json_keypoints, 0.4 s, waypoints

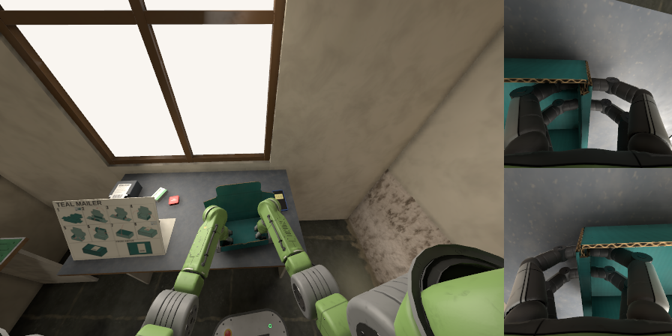R 468 -134 13, 1 0 -100, 0 100 0, 4, tips 18 -12 129, 18 9 129, -18 9 130, -18 -12 129. L 462 101 15, 1 6 -100, -3 100 6, 10, tips 18 7 125, 18 -19 128, -18 -20 129, -18 4 128. Base. Camera 111 -10 865, 70 -10 -70, -14 -99 0
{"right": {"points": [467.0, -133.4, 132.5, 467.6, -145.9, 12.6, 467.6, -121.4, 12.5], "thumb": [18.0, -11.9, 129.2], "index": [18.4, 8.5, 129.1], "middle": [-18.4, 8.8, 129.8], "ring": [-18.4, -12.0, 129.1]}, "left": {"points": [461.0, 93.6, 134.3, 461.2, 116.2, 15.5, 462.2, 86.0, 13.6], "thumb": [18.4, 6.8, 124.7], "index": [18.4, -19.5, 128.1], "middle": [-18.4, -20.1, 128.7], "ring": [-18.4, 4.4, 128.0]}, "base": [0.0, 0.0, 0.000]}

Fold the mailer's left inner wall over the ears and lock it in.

{"right": {"points": [465.9, -132.6, 125.8, 465.6, -143.0, 5.9, 465.4, -123.0, 5.8], "thumb": [18.2, 0.9, 121.2], "index": [18.4, -11.0, 115.9], "middle": [-18.4, -12.1, 115.5], "ring": [-18.4, 9.0, 116.6]}, "left": {"points": [461.1, 95.6, 136.1, 461.3, 112.9, 17.0, 461.8, 92.9, 15.8], "thumb": [18.4, 5.9, 124.1], "index": [18.4, -8.2, 122.0], "middle": [-18.4, -8.6, 121.8], "ring": [-18.4, -13.0, 115.7]}, "base": [-0.5, -0.1, 0.000]}
